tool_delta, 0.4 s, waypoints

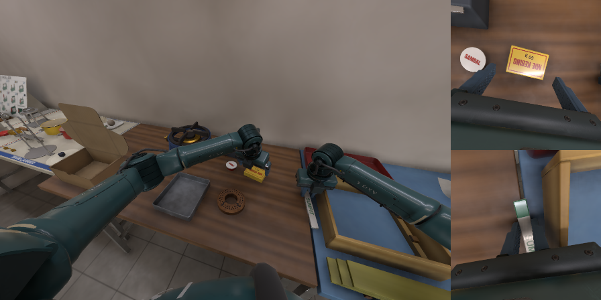R 313 476 361, 11 99 13, 97 -8 -21, 21. L 116 424 450, 22 91 35, 84 1 -54, 104. Base. Head 13 37. Camera 493, 0 60 80, 100 0 0

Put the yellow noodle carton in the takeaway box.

R500498488500500500498 L501501515500500501500
